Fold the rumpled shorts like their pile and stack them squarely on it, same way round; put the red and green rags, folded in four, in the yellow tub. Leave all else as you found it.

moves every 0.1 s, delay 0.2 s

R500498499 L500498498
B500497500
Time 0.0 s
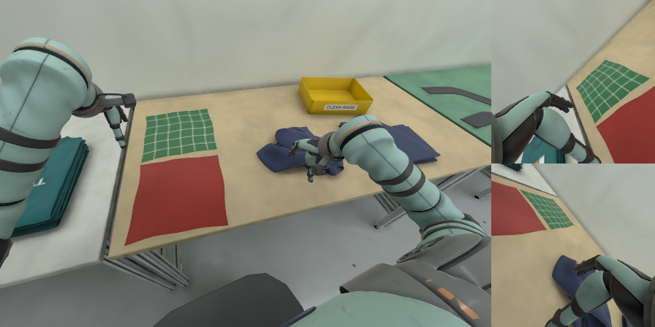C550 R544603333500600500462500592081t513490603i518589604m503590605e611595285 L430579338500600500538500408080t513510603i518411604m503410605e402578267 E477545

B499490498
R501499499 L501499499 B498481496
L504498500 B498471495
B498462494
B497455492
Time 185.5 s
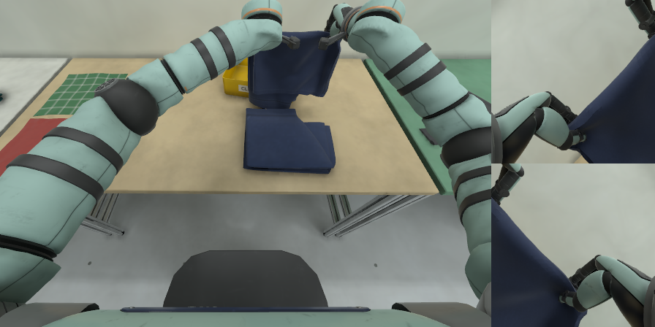C558 R559567396500582557500443582004t515525605i518542605m503541606e602568294 L512567397500582558500558418004t512477605i518462604m503459607e451557310 E500552

R499513489 L499513489
R499513488 L499513488
R499513487 L498513487
R499512487501500500500 L498512487501500500500
R499511487 L499511487
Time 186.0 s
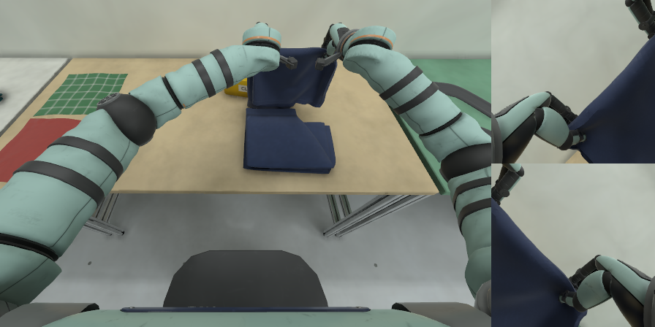C558 R559575391500581558500442581004t515525605i518542605m503541606e604575290 L512575392500581558500558419004t512477605i518462604m503459607e447564309 E500552

R499510487 L499511486501500500500
R499509486501500500500 L499510486e495508498
R499508486 L499509486501500500500
R499508486501500500500 L499508485501500500500
R499508485 L499507485501500500500
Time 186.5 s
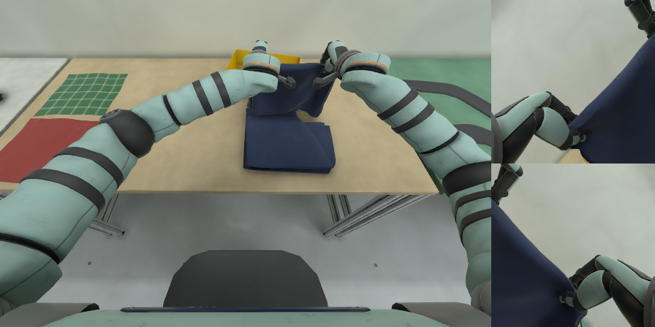C558 R559582385500580560500440580004t515525605i518542605m503541606e607580285 L512582386500580560500560420004t511477605i518462604m503459607e444570307 E500552

R499507485501500500500 L499507485501500500500
R499507485 L499508485501500500500
R499508484501500500500e506505490 L499508485501500500500
R499508484 L499508484501500500500
R499508484501500500500 L499509484501500500500
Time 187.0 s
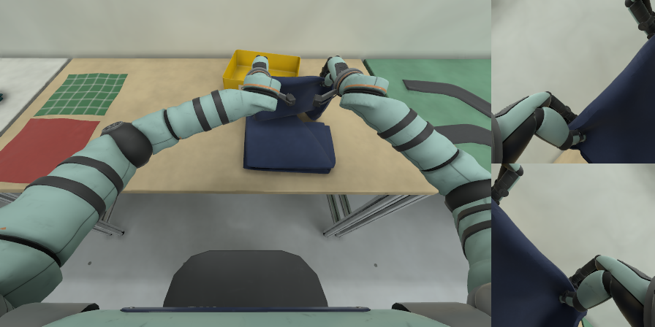C558 R559588377500579561500439579004t515525605i518542605m503541606e611585279 L512587378500579561500561421004t511477605i518462604m503459607e442577305 E500552

R499508485 L499509485e497508496
R499509485501500500500 L499509484501500500500e497508496
R499509484 L499509484e497510495
R499509483501500500500 L499509484501500500500e498511495
R499510484 L499510484e498511494
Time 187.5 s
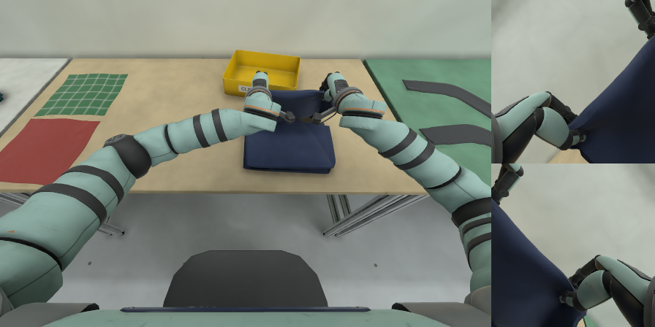C558 R559594369500578562500438578004t515525605i518542605m503541606e613589272 L512593370500578562500562422004t512477605i518462604m503459607e440583302 E500552

R499510484501500500500 L499510484501500500500e499511494
R499509484 L499510483502500500500e499511494
R499510484501500499500 L499510483
R499510484 L499509484
R499509484 L499510484
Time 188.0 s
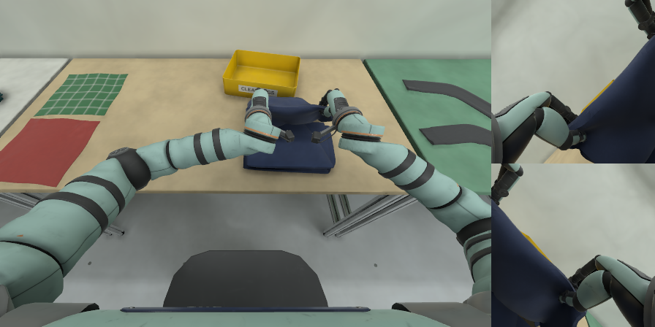C558 R559600360500577564500436577004t515525605i518542605m503541606e615594264 L512600361500577564500564423004t511477605i518462604m503459607e439590299 E500552

R499509484 L499510484
R499510484 L499510484
R499510484 L500510484
R499510483 L499510484e500508494
R499510484 L499510484e499507494
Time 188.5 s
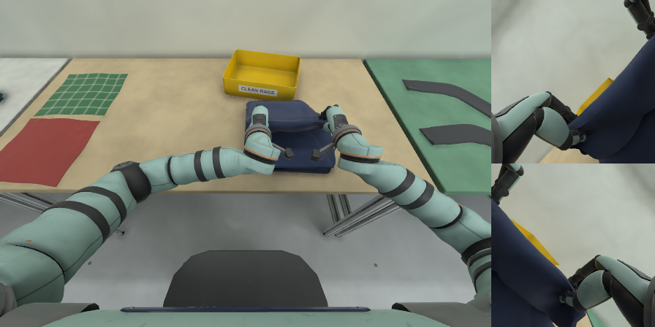C558 R559606352500577564500436577004t515525605i518542605m503541606e615598257 L512606353500577564500564423004t511476605i518462604m503459606e438597294 E500552

R499510485 L499509485e500508493
R499509486 L499509486e500508493
R500508486 L499509486e500507493
R500507487 L499508487i496521487e500507494
R499507488 L499507488e500507494
